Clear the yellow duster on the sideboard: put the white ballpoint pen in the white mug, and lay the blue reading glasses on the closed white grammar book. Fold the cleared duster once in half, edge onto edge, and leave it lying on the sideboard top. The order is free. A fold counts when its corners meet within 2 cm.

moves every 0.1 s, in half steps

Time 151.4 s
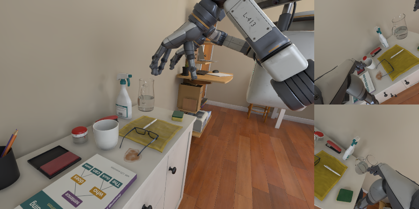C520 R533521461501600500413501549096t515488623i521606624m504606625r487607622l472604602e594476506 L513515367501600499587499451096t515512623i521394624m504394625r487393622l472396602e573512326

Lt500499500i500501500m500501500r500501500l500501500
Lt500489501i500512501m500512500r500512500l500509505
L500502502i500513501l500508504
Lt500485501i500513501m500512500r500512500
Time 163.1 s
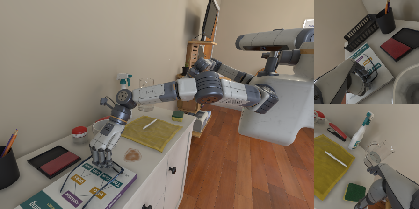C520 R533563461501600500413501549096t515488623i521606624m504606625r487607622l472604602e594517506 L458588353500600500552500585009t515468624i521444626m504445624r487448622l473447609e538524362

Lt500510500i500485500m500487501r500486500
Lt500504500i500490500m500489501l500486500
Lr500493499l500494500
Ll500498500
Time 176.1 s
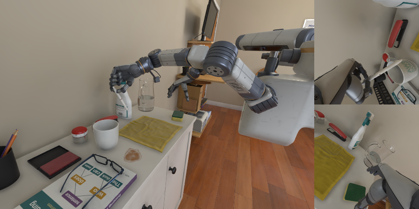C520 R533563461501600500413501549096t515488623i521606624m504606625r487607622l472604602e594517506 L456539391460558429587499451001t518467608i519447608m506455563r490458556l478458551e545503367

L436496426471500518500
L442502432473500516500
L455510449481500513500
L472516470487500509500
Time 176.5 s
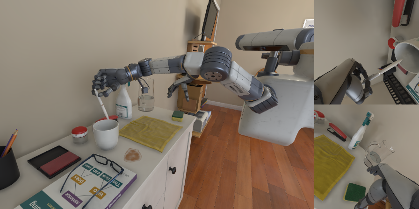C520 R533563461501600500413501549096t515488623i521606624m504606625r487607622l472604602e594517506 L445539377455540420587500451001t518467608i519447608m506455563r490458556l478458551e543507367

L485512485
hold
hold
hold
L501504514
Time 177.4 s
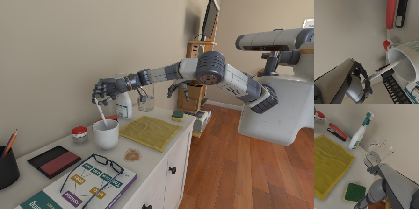C520 R533563461501600500413501549096t515488623i521606624m504606625r487607622l472604602e594517506 L444547380455538419588500452001t518467608i519447608m506455563r490458556l478458551e540511370

L504574504
L504556502
L502538502
L502530502
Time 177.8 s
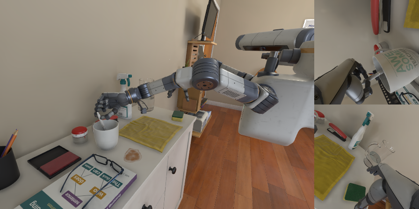C520 R533563461501600500413501549096t515488623i521606624m504606625r487607622l472604602e594517506 L445563381455538419588500452001t518467608i519447608m506455563r490458556l478458551e538516371

L502526502
L502514502
L500504500
L500500500
Lt500492495i502510495r500499499
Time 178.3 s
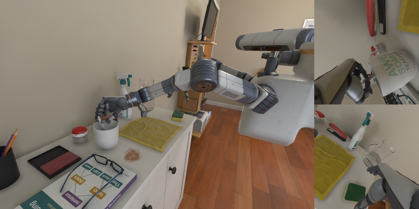C520 R533563461501600500413501549096t515488623i521606624m504606625r487607622l472604602e594517506 L445566381455538419587500452001t518467608i519447608m506455563r490458556l478458551e537517372

Lt500494497i502507496r500499500
Lt500498499i501503499
Lt500501500i499499500r500501500
Lt500504500i498497500
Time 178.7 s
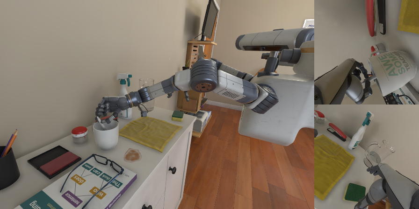C520 R533563461501600500413501549096t515488623i521606624m504606625r487607622l472604602e594517506 L445566381455538419587500452002t518467608i520447609m506455563r490457556l478458551e537517372

Lt500506499i499495499
Lt499511499i498485499m500501505r500500503l500502504
Lt499505499i498487499m500502507r500501504l500501503
Lt500500499i499492500m500501508r500501507l501502506
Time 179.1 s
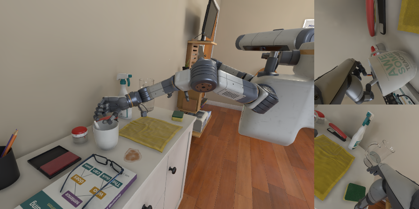C520 R533563461501600500413501549096t515488623i521606624m504606625r487607622l472604602e594517506 L445566381455538419587500452015t517476607i518437608m506456565r490458558l478459553e537517372

Lm500500506l501501504
Lm500500505r500500504l500500503
Lt500499500r500500502l500500502
Lr500500502
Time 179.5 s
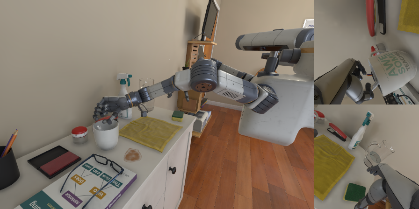C520 R533563461501600500413501549096t515488623i521606624m504606625r487607622l472604602e594517506 L445566381455538419587500452015t517474606i517432608m506457574r490459564l478460558e537517372

L500498500
L502484504l501500501
L506468508r500500501
L507450514
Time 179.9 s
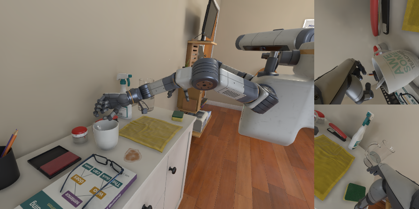C520 R533563461501600500413501549096t515488623i521606624m504606625r487607622l472604602e594517506 L446562382455538419587500452014t517474607i517432608m506457574r490459566l479461559e538515372

L509440517
L507448514
L506464508
L502482504
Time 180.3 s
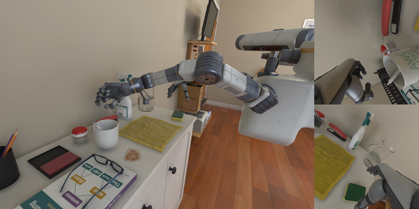C520 R533563461501600500413501549096t515488623i521606624m504606625r487607622l472604602e594517506 L447552385455538419588500452014t517474607i517432608m506457574r490459566l479461559e540510371

L502494502
L500500500
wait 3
Lt500501501i499499502m500500501
Lt501506509i499491511m499499512r500500503l500501501
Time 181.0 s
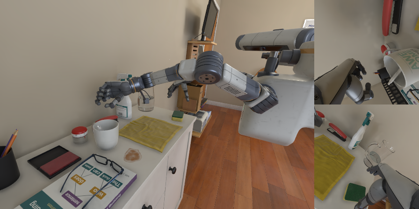C520 R533563461501600500413501549096t515488623i521606624m504606625r487607622l472604602e594517506 L447551385455538419588500452015t517474607i517432609m506457575r490459566l479461559e540510372

Lt500519516i500477517m498489532r499499525l501503515
Lt499530516i502469514m498460547r497473551l499491538
Lt500529508i504476505m498441537r495445551l494460547
Lt498520501i504489500m500449518r498437529l492433527
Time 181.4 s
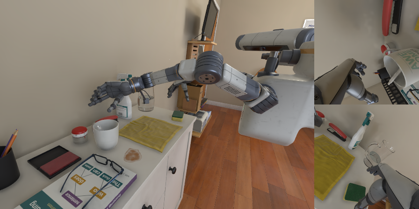C520 R533563461501600500413501549096t515488623i521606624m504606625r487607622l472604602e594517506 L447551385455538419588500452076t517502625i518400626m504422623r488437616l478452598e540510372

Lt498510498i503495498m500476502l491444505
Lm500490499l498471493
Lm500496500r501494499l500492496
R500500498t500508501i500493501m500492500r500492500l500494503 L504500500t499488501i500506500m500509500r500507499l502506503
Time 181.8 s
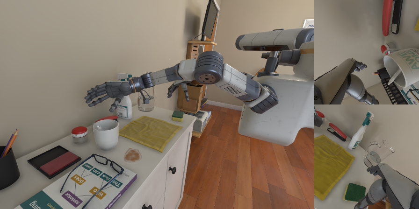C520 R533563461501600500413501549096t515488623i521605624m504606625r487606622l472604602e594517506 L447551385455538419588500452096t515512623i521399626m504394625r487395622l471397603e540510372

R498500492t500512501i500488501m500488500r500488500l500491505 L516502501506502496500t500483501i500509500m500513500r500510499
R497500486t500513501i500486501m500488500r500488500 L530506500513504491500t500485501m500512500r500510499
R495500480t500512500i500489500m500488500r500488500l501494503 L548512501521506485500t500488500i500509499m500512500r500512500l501510504
R494500472t500512500i500489500m500488500r500488500l501492503 L562516504527508484500t500487500i500510500m500512500r500513500l500511503
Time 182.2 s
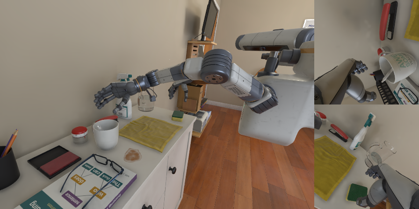C520 R532563458501600500413501549070t515504624i521589626m504590625r488590622l472594607e592517503 L456554386456551426586499448067t515493624i521411625m504412625r487410621l472408608e543509365

R492500465502500502500t500512500i500489500m500488500r500488500l501490502 L568516504529508482500t500487500i500511500m500512500r500513500l500511502
R490500459t500512500i500489500m500488500r500488500l500489501 L570516502529506480500t500488500i500512500m500512500r500512500l500512500e530516432
R489502455500500502500t500511500i500488500m500488500r500488500l500488500 L570518502529508478500t500491500i500511500m500512500r500512500l500510500
R489506453500500502500t500509500i500488500m500488500r500488500l500489500 L570520500529508478500t500492500i500512500m500511500r500511500l500511500
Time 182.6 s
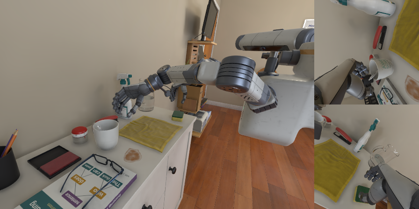C520 R531563450500600501413499549045t515517624i521577626m504577625r488577622l473581609e588517496 L469558387460569440583499444040t515480624i521424626m504425625r487424622l472422609e550512349

R489518457t500509500i500494500m500495500r500495500l500490500 L568520500529508480500t500496499i500503499m500501499r500506500l500506500
R490530461502500502500t500502500i500496500m500495500r500496500l500495500 L568522502529508480500t500501500i500502500m500501500r500501500l500501500
R494540470502498504500t500503500r500498500l500496500 L562524500529508478500t500496499i500504499m500502500r500501500l500502500
R495546478t500503499i500496499 L558526499529508478500t501483496i500512498m500507499
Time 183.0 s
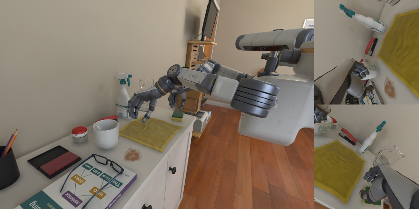C520 R528570441498600502413497548030t515523625i521569626m504569625r488569622l473572609e584519489 L486564388470588463578500438029t515475624i521431625m504431625r487430621l472428609e557522336

R497546486500500502500t500501500i500499500l500499500 L550528499529508480500t500501500i500501500m501500500
R497548488t500501500e488536493 L546534499529508480500t501491498i500504499m500503499
R496542492500500502500e488548497 L542542498527508480500t499508502i500495501m500499501
R498538494502500502500e492538498 L540552498527508478500
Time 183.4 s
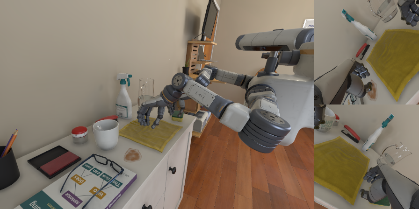C520 R528580438496600502413496549028t515525624i521568626m504568625r488569622l473571609e582526487 L497573389483597485574503433022t515470623i521434625m504433625r487431621l472429609e563540329

R500532494e494528496 L532558498527506480500i500497501
R500526496e496524498 L522556495525506481500m500499500
R500520500e498524502 L512544497519504487500
R500512500e498518500 L504528498512502493500
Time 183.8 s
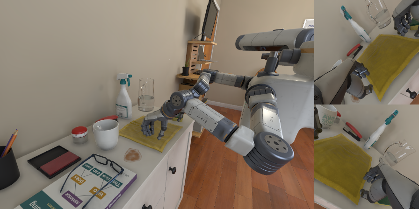C520 R528585438496600503413495549028t515525624i521568626m504568625r488569622l473571609e581532486 L502584389494600502572506431028t515474624i521432625m504432625r487431621l472429609e569555328

Re500510502 L502514500
hold
hold
R500500500
R502508500500500502500 L502508496
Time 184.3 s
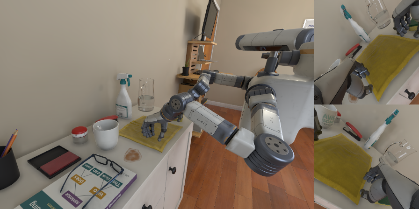C520 R528586438496600503413495548028t515525624i521568626m504568625r488569622l473571609e580534487 L502585389495600504572506431028t515475624i521432625m504431625r487431621l472429609e570556328

R506520496 L508518494500502498500
R512530495 L512528493
R516536493 L517536491
R514534493 L517534491
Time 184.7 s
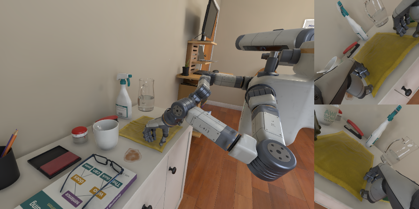C520 R530592437495600503413494549028t515525624i521568626m504568625r488569622l473571609e580536487 L504591388496600504571505430028t515475624i521432625m504431625r487431621l472429609e573562328

R510526495 L512526493498500500500
R506518496 L506518496
R502514498 L502512498
R502510500 L498510500
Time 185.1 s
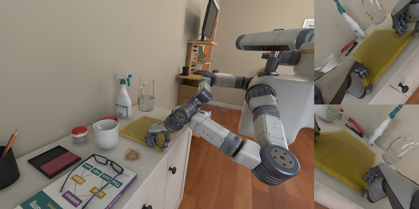C520 R531594436495600502413494549026t514527624i521568626m504568625r488569622l473571609e580538486 L506595387496600503571505430027t514474624i521432625m504431625r487431621l472429609e576564328

R502508500t501497501 L498510500
Lt501501501
R500506500
Rt501495502
hold
Rt501494501
R500508500
Rt500499501i500497500m500497500r500497500l500498500 Lt500498500i500502500m500502500r500502500l500503500
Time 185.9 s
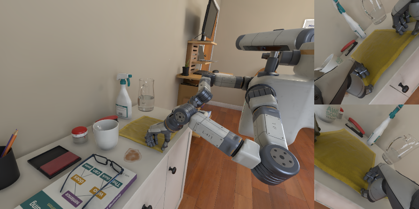C520 R532594436495600502413494549025t515528624i521568626m504568625r488569622l473571609e580538486 L506595387496600503571505430028t515474625i521432625m504432625r487431621l472429609e576564328

Rt500503501i500494500m500495500r500495500l500495500 Lt500495500i500504500m500505500r500505500l500505500
Rt500503500i500494500m500495500r500495500 Li500504500l500505500
Rt500505500i500493500m500495500r500495500l500495500 Lt500495500i500505500m500505500r500505500l500506500
Rt500506500i500493500m500495500r500495500l500495500 Lt500495500i500505500m500505500r500505500l500506500
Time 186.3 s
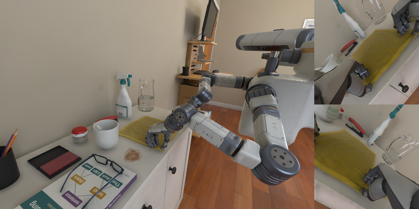C520 R532594436495600502413495548018t515530625i521563626m504563625r488564622l472567609e580538486 L506595387496600503571505430020t515471625i521436625m504436625r487435621l472434610e576564328

Ri500493500m500495500r500495500l500495500 Li500505500m500505500r500505500l500506500
Rt500505500i500493500m500495500r500495500l500495500 Lt501495500i500505500m500505500r500505500l500506500
Rt500506500i500492499m500495500r500495500l500495500 Lt501495500i500505500m500505500r500505500l501506500
Rt501507500i500491499m500495500r500495500l500495500 Lt501495500i500505500m500505500r500505500l501506500
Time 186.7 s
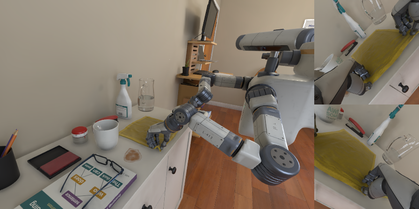C520 R532594435495600502413495548007t514534625i521556627m504557626r488557622l472560609e580538486 L506595387496600503571505430009t515466625i521442626m504442626r487442622l472443610e576564328

Rt501502499i500491497m500494499r500494500l500495500 Lt500495500i500506500m500506500r500505500l500506500
Ri499495499m500494500r500494500l500495500 Lt500494500i500506500m500506500r500505500l500506500
Rm500494500r500494500l500495500 Lt500499499i500507499m500507499r500505500
Rm500494500r500495500l500494500 Lt500499499i500508498m500508499r500505500
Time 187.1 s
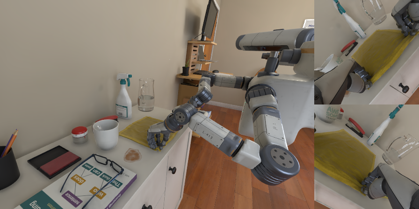C520 R532594436495600502413494549002t514534625i521551626m504551626r487550622l472553609e580538486 L506594387496600503571505430003t515464625i521447626m504446627r487448622l472450610e576564328

Rt501511497i500493498m500498498 Lt501486495i499508497m500505497r500505500
Rt503525491i499486494m500495496 Lt502472490i499513495m501507496
Rt505536483i498480490m501492494 Lt504461482i498518491m501509494
Rt505537482i496480490 Lt504462481i498520490
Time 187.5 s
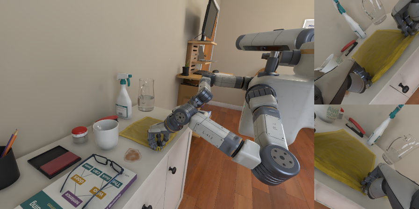C520 R532594435495600502413494548000t514536624i523549625m504550625r487547622l472549609e580538486 L506595387496600503571505430000t516461625i522448626m504448626r487453622l472450610e576564328

Ri496480490m501491495
hold
hold
hold
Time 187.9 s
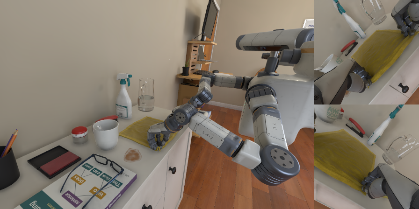C520 R532594435495600502413494548000t514537624i522550626m503550625r487547622l472549609e580538486 L506595387496600504571505430000t516460624i521447626m504448625r487453622l472450610e576564328

R496490506i497478489e500504502 L496492502
R489470509e502496504 L490470505500500498500e494492498
R479444513502500500500e502476504 L479444511e464458500
R471426518502496500500 L469426518
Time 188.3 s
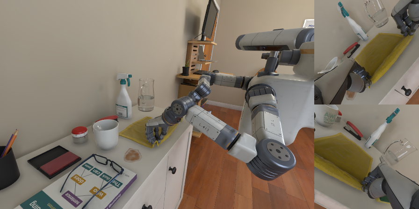C520 R529586437495600503412494548000t514537624i521550626m503550625r487547622l472549609e580536487 L503586389497600503571505430000t516460624i521446626m504448626r487453622l472450610e572560329

R459420524500488498500 L456418527
R448424529500484498500 L446422533
R440444534500482500500 L438444536500500498500e452344529
R434468538500484502500 L431470542e453364551
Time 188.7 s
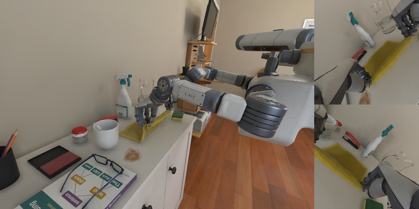C520 R516571444496600502407495537000t514537624i521550626m503550625r487547622l472549609e582528489 L491572395498600503572503430000t515460624i521446626m504448626r487453622l472450610e560532332

R430504540500484502500 L427506548
R434536538500482500500 L427538544
R446550531500486500500 L440552534502500502500
R461550522500490502500 L459552524
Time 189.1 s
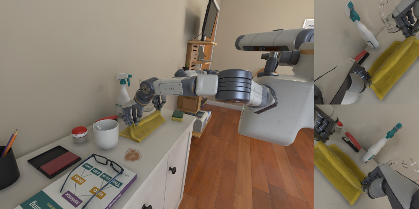C520 R504577451496600502404496528000t514537624i521550626m503550625r487547622l472549609e582532489 L478578403498600503571504430000t515460624i521446626m503448626r487453622l472450610e549519346

R473548514 L473550514
R481546513 L479548511
R485542509t505535482 L484544507
R490536505e498532494 L490536505e491510510
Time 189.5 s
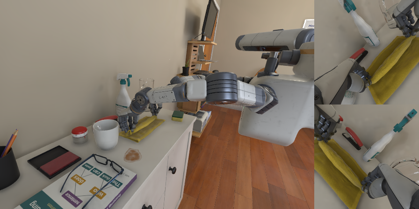C520 R500587454495600502403495525000t514537624i521550626m503550625r487547622l472549609e581538488 L473588406497600503571504430000t516460624i521446626m503448626r487453622l472450610e544522352

R494520502 L494522502e494508506
R500508500
L500502500
hold
Rt505535483 Lt504466482
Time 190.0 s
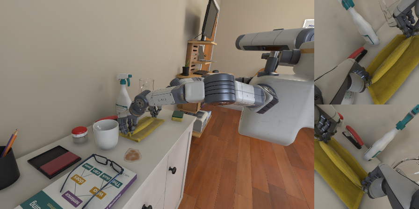C520 R499589454495600502403495525000t514537624i521550626m503550625r487547622l472549609e581541488 L472590407497600503571505430000t515460624i521446626m503448626r487453622l472450610e543523353

Rt504526488i498486493m501497497r500505500l499504501 Lt503475488i499515493m501504496r500495501l499496500
Rt502506497i499503499m501509500r500510500l499512501 Lt501496497i500497499m501493499r500490501l498488501
Rt501489500i500511499m501518501r499518501l499519501 Lt499514500i500492498m501488499r500480500l499482500
Rt501485500i500517500m501516500r500518500l501519500 Lt499518501i499487499m500487500r500485500l501483500
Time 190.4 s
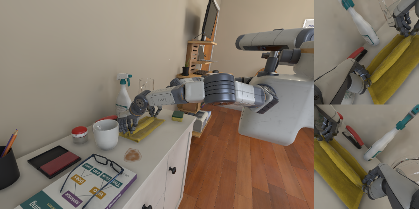C520 R499589454495600502403495525003t514538623i521555625m504558625r487557622l471560610e581541488 L472590407497600503571505430003t516460623i521443626m504442625r487443622l471440610e543523353

Rt501482501i500518499m500514500l501511499 Lt499519501i500485499m500487500r501492499
Rt500492501i500510500m500505500r501506499l502505499 Lt500508501i500491501m500493501r500494499l501494499
Rt500498501i500502500 Lt500502500i500497500
Rt500502500r500501500 Lt500499500r500496500
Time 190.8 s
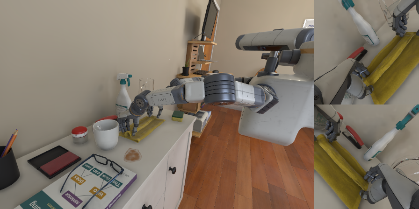C520 R499589454495600502403495525032t515523625i521570625m504570625r488569622l473571610e581541488 L472590407497600503571505430032t515477624i521430625m504430625r487431621l472428609e543523353

Rm500499500 Li500501500
R498498500 L500498500
R498484500 L500484500
R500466498 L502466500
R504444496 L504442500
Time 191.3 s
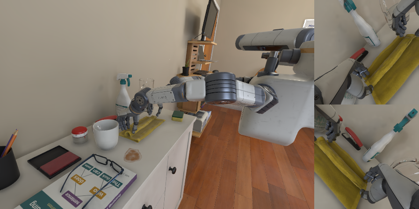C520 R499586454495600502403495525029t515525624i521569625m504569625r488570622l473571610e581539488 L472587407497600503571505430031t515476624i521431625m504430625r488430621l472428609e544522352

R508424494 L508424496
R521416487 L523414489
R535418478e510438507 L537416480
R546426473 L546426475
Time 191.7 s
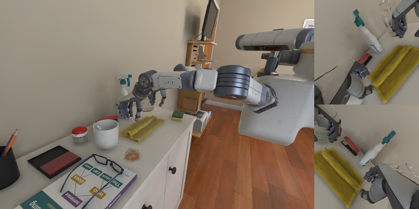C520 R503568451495600502403494525029t515525624i521569625m504569625r488570622l473571610e582528489 L477569404496600503572505430031t515476624i521431625m504430625r488430621l472428609e549516347

R546436475e514446505 L546436473
R535450478e512452499 L537450478
R525468487e508468498 L525468485
R512484495 L512484493
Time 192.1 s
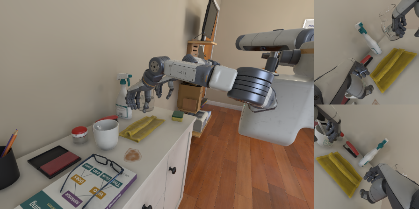C520 R511557447495600502403494526029t515525624i521569625m504569625r488570622l473571610e585518490 L485558400497600504572505431031t515476624i521431625m504430625r488430621l472428609e556517340

hold
hold
hold
R500518496t500494500i500505500m500505500r500506500l500506500 L502516500t500505500i500495500m500496500r500495500l500495500
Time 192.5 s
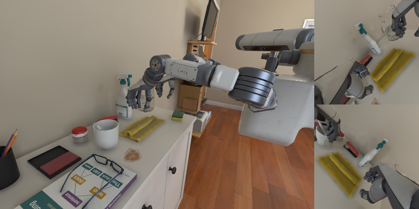C520 R512557446495600502403495526030t515525624i521570625m504569625r488570622l473572610e585518490 L485557399497600504572505430031t515476624i521431625m504430625r488430621l472428609e556517340

R500536494t500485500i500515500m500515500r500515500l500515500 L506536500t500515500i500485500m500486500r500487500l500486500
R500554492r500512500 L508554500m500486500r500487500
R501568488t500490500r500509500 L510566501r500490500l501492500
R501574488 L512572499l501497500
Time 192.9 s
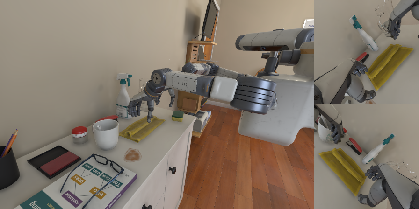C520 R512569444495600502403495525058t515510624i521584625m504584625r487583622l473586610e583523490 L487570399497600503572505430059t515490624i521416625m504416626r488416622l472414609e556521337

R501572488 L512572499l500499500
R501568490e492540498 L510566501
R501562490500498500500e490552495 L508560500
R500550494e496544502 L506548500
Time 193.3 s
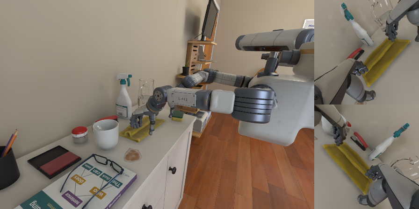C520 R512582442495600502403495525060t515509624i521584625m504584625r487584622l473586610e582532489 L489582399497600503571505430060t515491624i521416625m504416626r488415622l472413609e557526336

R500536498e496528498 L504538500
R500530500e496522496 L502530500500500502500
R500528498e498526500 L500526500
R500516500 L500514500
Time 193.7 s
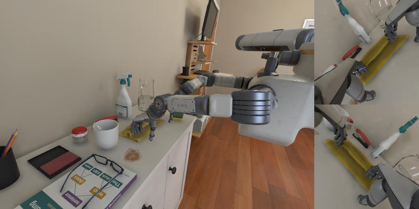C520 R512590442495600502403495525060t515509624i521584625m504584625r487584622l473586610e581538489 L490590399496600503571505430060t515491624i521416625m504416626r488415622l472413609e556528336

hold
hold
hold
hold
R496500502498500492500 L494500502496500496500
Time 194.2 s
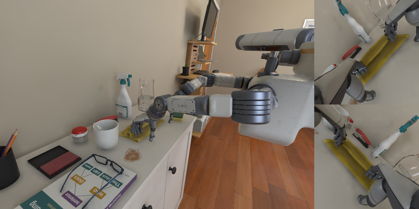C520 R512590442496600502403495525060t515509624i521584625m504584625r487584622l473586610e581539489 L490590399497600503571504430060t515491624i521416625m504416626r488415622l472413609e556528336

R492500506495502486500 L490502505491500489500
R488502505495502484500 L489504509489500487500
R488502505495500484500 L489502509489502487500
R486502507497500488500 L485502509492500492500
